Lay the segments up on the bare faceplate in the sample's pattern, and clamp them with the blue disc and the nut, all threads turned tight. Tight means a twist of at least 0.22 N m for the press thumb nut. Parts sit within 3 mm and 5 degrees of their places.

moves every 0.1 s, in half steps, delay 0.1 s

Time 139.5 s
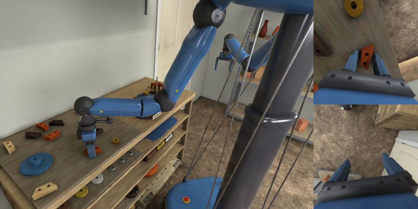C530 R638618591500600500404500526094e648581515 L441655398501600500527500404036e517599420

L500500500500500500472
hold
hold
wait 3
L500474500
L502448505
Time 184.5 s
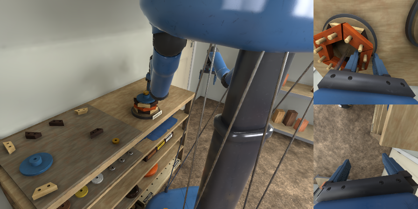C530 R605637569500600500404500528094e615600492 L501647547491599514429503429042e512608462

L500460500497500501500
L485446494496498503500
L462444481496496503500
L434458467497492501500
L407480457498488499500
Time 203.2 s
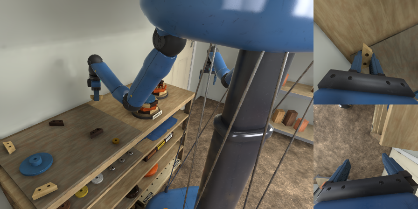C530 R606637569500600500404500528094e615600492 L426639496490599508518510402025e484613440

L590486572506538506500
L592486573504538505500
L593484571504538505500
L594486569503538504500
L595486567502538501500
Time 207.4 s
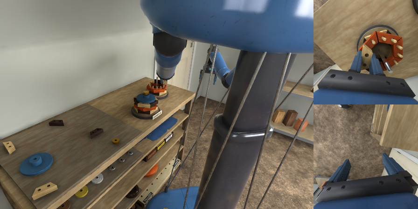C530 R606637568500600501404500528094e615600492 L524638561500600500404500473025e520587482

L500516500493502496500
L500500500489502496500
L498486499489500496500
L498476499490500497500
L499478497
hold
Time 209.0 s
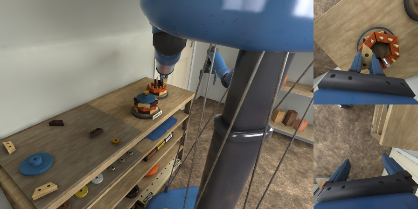C530 R606637569500600500404500528094e615600492 L524634561502600492404500474025e519583486

L502508497
L501508498
L501510498
L501512498
L500514500
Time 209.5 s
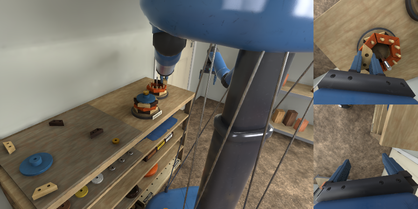C530 R606637569500600500404500528094e615600492 L524637560502600492404500474025e519583485

L500516500
L500518500
L502518501
L502510501
hold
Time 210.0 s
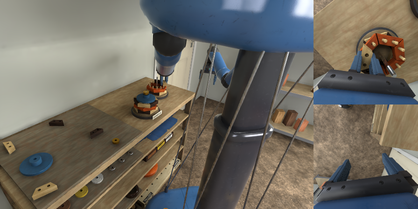C530 R606637569500600500404500528094e615600492 L524642560502600492403500474025e520583485

hold
L500500500500500500517
hold
hold
hold
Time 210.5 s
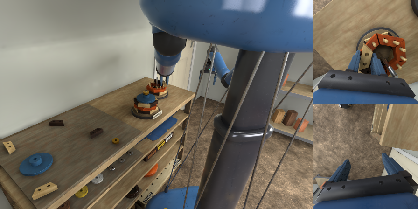C530 R606637569500600500404500528094e615600492 L524642560502600492403500474042e520583485

L500494500
L501474498503500499500
L501456494505500498500
L505464471509498500500
L509480448512496500500
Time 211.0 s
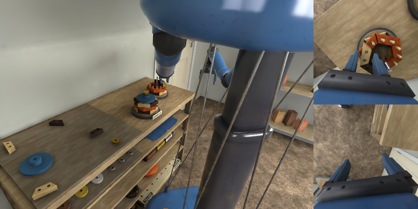C530 R606637569500600500404500528094e615600492 L525634556502600498404502473042e520589481

L509490436513496501500
L480494434516494500500
L439498429520492502500
L408502435520492505500
L394502445516492504500
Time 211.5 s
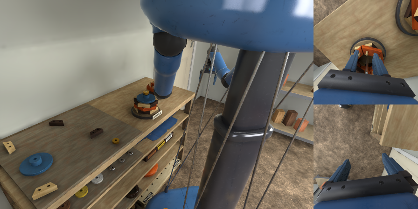C530 R606637569500600500404500528094e615600492 L514633540501599514405505468042e515609460

L388502450511490504500
L386500454508490507500
L386500454505492507500
L388500450502492508500
L393502442502492508500
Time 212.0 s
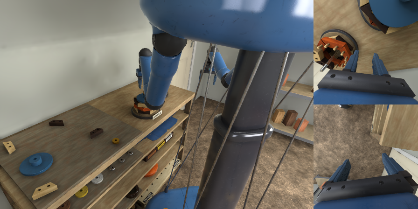C530 R606637569500600500404500528094e615600492 L482633527494597521408503461042e505615447

L398504436503492506500
L401504431502490505500
L404504425499490506500
L407504425497492505500
L408506423498492503500
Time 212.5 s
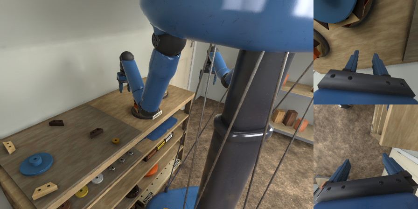C530 R606637569500600500404500528094e615600492 L455634507488597522412499453042e499619437

L410504419498492503500
L412506416498492503500
L414506412497492501500
L418506410497492501500
L423506408497492501500
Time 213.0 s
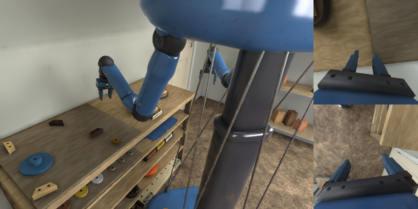C530 R606637569500600500404500528094e615600492 L428636481485597519416497446042e492619429

L426506408496492500500
L423504408497492498500
L420504409499492497500
L421506412499492497500
L421506412499492497500
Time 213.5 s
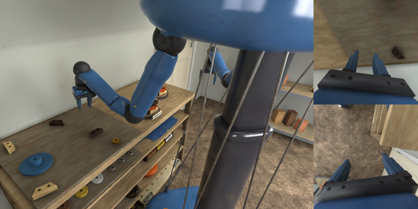C530 R606637569500600500404500528094e615600492 L408638459486598517419499441042e483617422

L418504413501492498500
L418504413502492501500
L418506413502490501500
L417506414503490504500
L417504414504492505500
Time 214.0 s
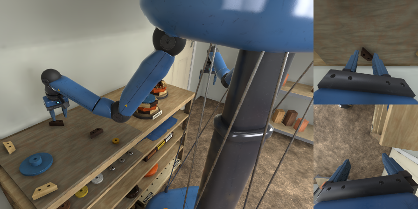C530 R606637569500600500404500528094e615600492 L385640434485597518425500434042e468611415

L417504414504492505500
L416504413502492505500
L416504413502492505500
L418504417504492505500
L422506419504492505500
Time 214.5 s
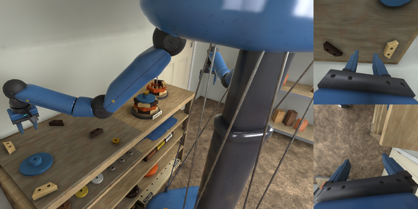C530 R605637569500600500404500528094e615600492 L362641410480596521429501429042e452598404

L436514434502494505500
L456522457500496504500
L475518479
L491506495
hold
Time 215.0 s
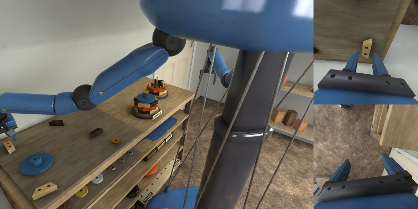C530 R605637569500600500404500528094e615600492 L351645399477595521432500427042e443587398

hold
hold
hold
hold
L499512502502496501500
L498524503502492501500
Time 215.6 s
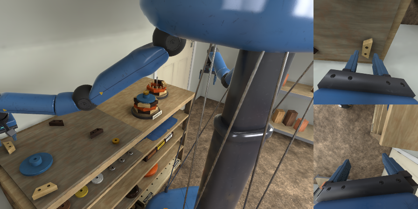C530 R605637569500600500404500528094e615600492 L351646400477595521433500426042e444588399

L496530503500494500500
L497530501500496500500
L500526500
L502520501
L500510500
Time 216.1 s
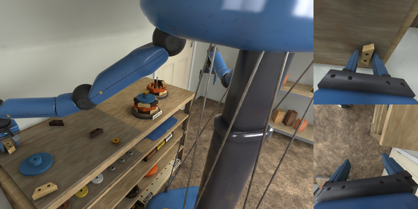C530 R605637569500600500404500528094e615600492 L350654400476595520435500424042e443587399

hold
hold
L500500500500500500460
L500500500500500500460
L500500500500500500460
L501500498500500500461
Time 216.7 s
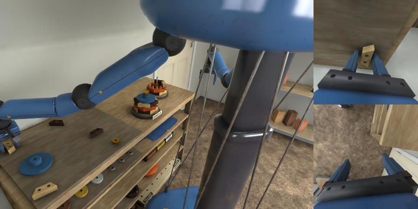C530 R605637569500600500404500528094e615600492 L350654400476595520435500424026e443586399

hold
hold
hold
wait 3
L500474500
L504448505
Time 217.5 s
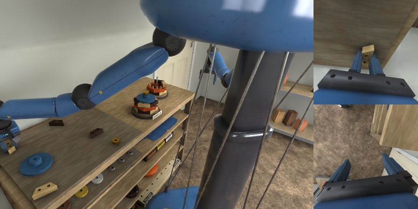C530 R605637569500600500404500528094e615600492 L350652400476595520435500424025e443587399

L524438527500506500500
L546442553501514498500
L565462576501522498500
L578484590500526500500
L582494595500526500500
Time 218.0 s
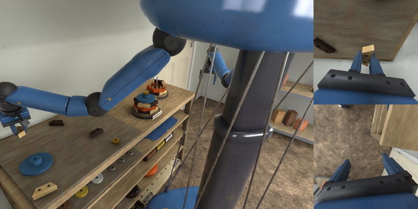C530 R606637569500600500404500528094e615600492 L366640418479595524423499436025e455601406

L583494597501526498500
L584494596501528498500
L582494595501528498500
L584492596501528498500
L584492596501528498500
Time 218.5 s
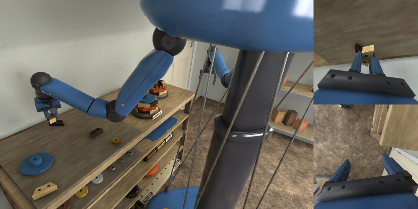C530 R605637569500600500404500528094e615600492 L390638444486595528410500457025e469611415

L583494597501526498500
L581494596503526499500
L582492595502528501500
L584492596500528500500
L583494593501526498500
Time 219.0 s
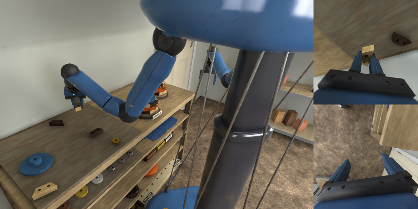C530 R605637569500600500404500528094e615600492 L411636468493595530402499479025e481616423

L582494595501526498500
L582492595502526501500
L580492594503526502500
L581492592503526502500
L581492592503528499500
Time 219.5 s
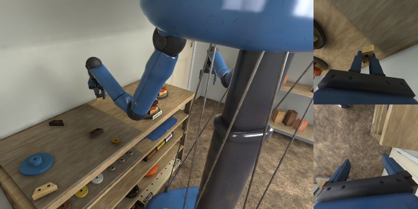C530 R605637569500600500404500528094e615600492 L434634494499595533400498504025e489618431

L581492592499528497500
L583492593497526496500
L582492590499526497500
L581490592500526500500
L581490592500526500500
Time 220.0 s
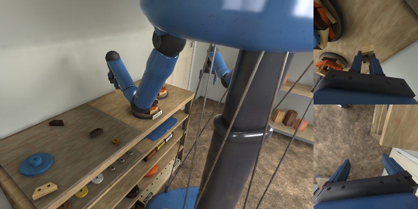C530 R605637569500600500404500528094e615600492 L459632522510595530405500532025e492614444

L581492592501526498500
L581492592501526498500
L581490592502526501500
L580492591502526501500
L580494591501526498500
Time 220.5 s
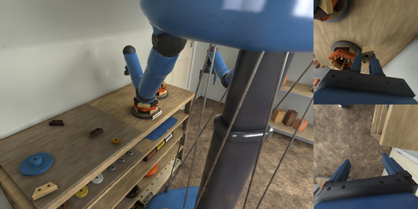C530 R605637569500600500404500528094e615600492 L480630545516595527415500553025e497606461

L580496591501526498500
L579498588502524501500
L568502575502520501500
L550504558502516501500
L526502531503510499500
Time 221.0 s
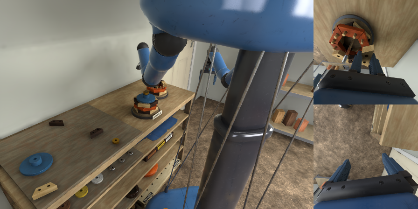C530 R606637569500600500404500528094e615600492 L501631567522595522429500570025e503593477

L507500508
hold
hold
hold
hold
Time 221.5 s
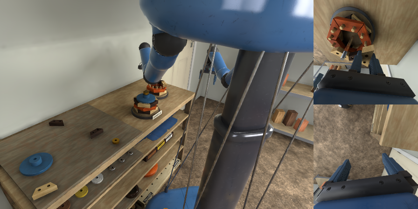C530 R605637569500600500404500528094e615600492 L501631568522595523429500570025e503592477

hold
L498506499
L498514499
L499516497499498502500
L501514498
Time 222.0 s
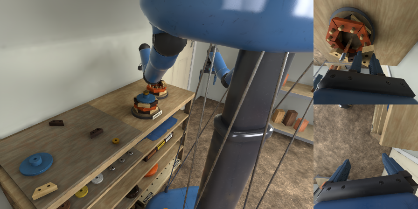C530 R605637569500600500404500528094e615600492 L501633568522595523429500570025e503593477

L500514500500500500500
L500518500
L500524500
L498528499
L498530499
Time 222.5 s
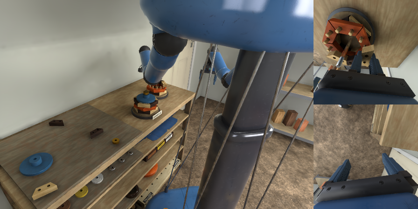C530 R606637568500600500404500528094e615600492 L501636568522595524429499570025e503593477

L498530499
hold
hold
L499508497
L499490497
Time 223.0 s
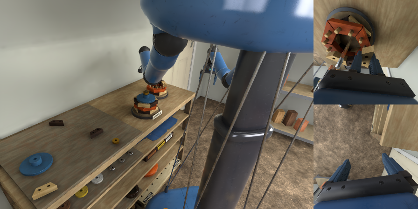C530 R606637568500600500404500528094e615600492 L501637568522595524429499570025e503593476

L501472498
L501462498
L502474497
L501490498
hold
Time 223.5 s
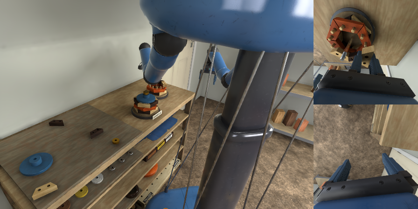C530 R606637569500600500404500528094e615600492 L501631567522595523429499570025e503592477

hold
hold
hold
hold
hold
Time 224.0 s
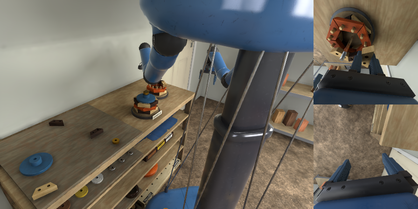C530 R606637569500600500404500528094e615600492 L501631567522595523429500570025e503592477

hold
L501508498
L501514498
L501516498
L501514498
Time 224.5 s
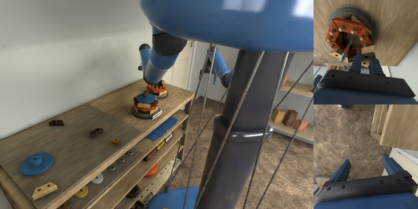C530 R606637569500600500404500528094e615600492 L501634567522595523429500570025e503593477

L501516498
L500518500
L497522501
L497524501
L498526499
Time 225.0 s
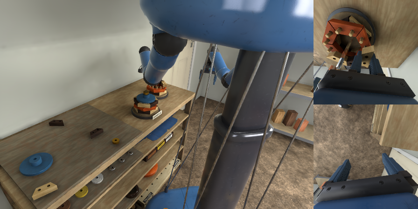C530 R606637568500600500404500528094e615600492 L501637567522595523429499570025e503593477

hold
hold
hold
L498510499
L499492497
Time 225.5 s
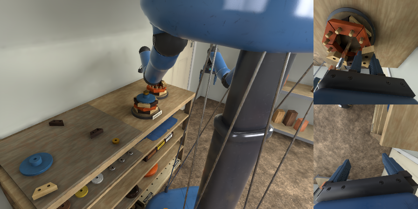C530 R606637568500600500404500528094e615600492 L501637567522595524429499570025e503593476

L499476497
L500464500
L503472499
hold
hold
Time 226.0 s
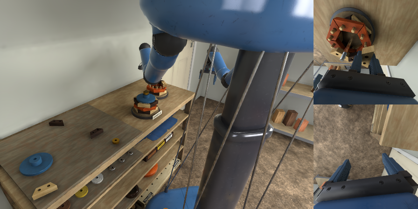C530 R606637569500600500404500528094e615600492 L502631567522595523429499570025e503593477

hold
hold
hold
hold
hold
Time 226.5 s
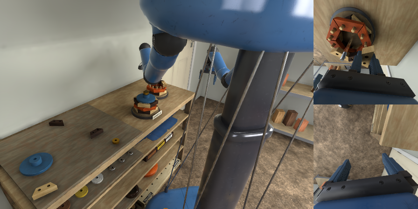C530 R605637569500600500404500528094e615600492 L501631567522595523429500570025e503593477

hold
L500508500
L500514500
L500514500
L500514500
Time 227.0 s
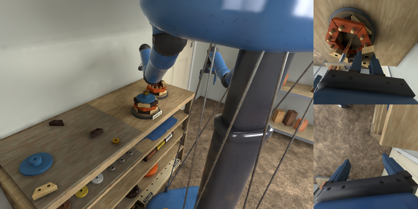C530 R606637569500600500404500528094e615600492 L501634568522595523429500570025e503593477

L499516497
L498518499
L499522502
L500524500
L500526500
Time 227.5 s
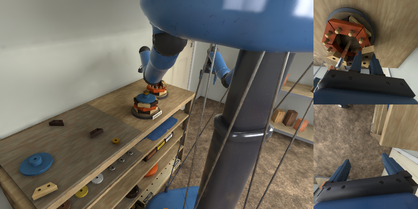C530 R606637568500600500404500528094e615600492 L501637568522595523429499570025e503593477

hold
hold
hold
L501510498
L501492498
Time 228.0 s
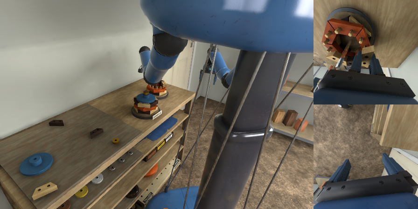C530 R606637569500600500404500528094e615600492 L501637568522595523429499570025e503593477

L501476498
L500464500
L501474498
hold
hold
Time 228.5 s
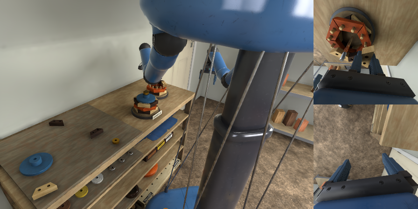C530 R606637569500600500404500528094e615600492 L502631567522595523429499570025e503592477

hold
hold
hold
hold
hold
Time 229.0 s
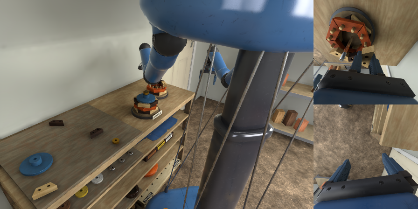C530 R606637569500600500404500528094e615600492 L501632568522595523429500570025e503592477

hold
L500506500
L500514500
L500514500
L501512498
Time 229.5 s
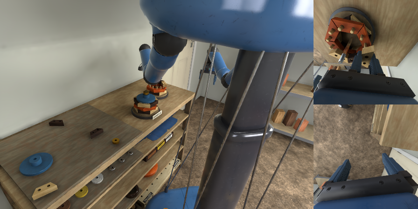C530 R606637569500600500404500528094e615600492 L501634568522595523429500570025e503593477

L501514498
L500518500
L500522500
L498524499
L498526499
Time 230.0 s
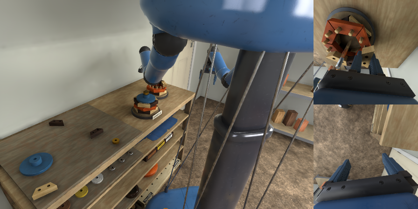C530 R606637568500600500404500528094e615600492 L501637568522595524429499570025e503593477

hold
hold
hold
L498508499
L499492497
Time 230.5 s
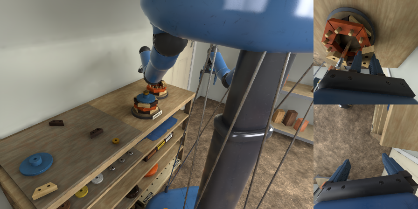C530 R606637568500600500404500528094e615600492 L501637568522595523429499570025e503593477

L501476498
L501464498499500502500
L501474498
hold
hold
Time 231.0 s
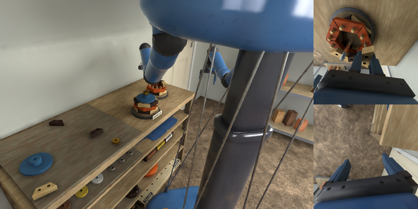C530 R606637569500600500404500528094e615600492 L501632567521595522429499570025e503592477

hold
hold
L500498500
hold
hold
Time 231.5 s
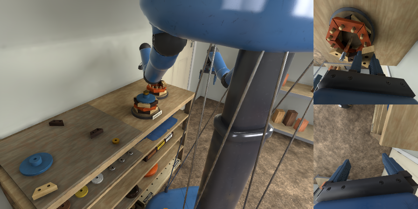C530 R605637569500600500404500528094e615600492 L501632568521595522429499570025e503592478

hold
hold
L500506500
L501512498
L501514498
L500514500
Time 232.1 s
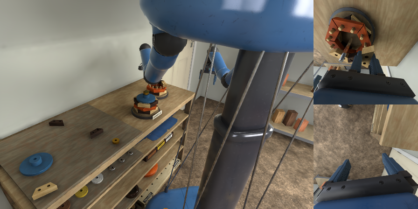C530 R606637569500600500404500528094e615600492 L501634568521595522429499570025e504593477

L500516500
L500518500
L500522500
L498522499
L498524499
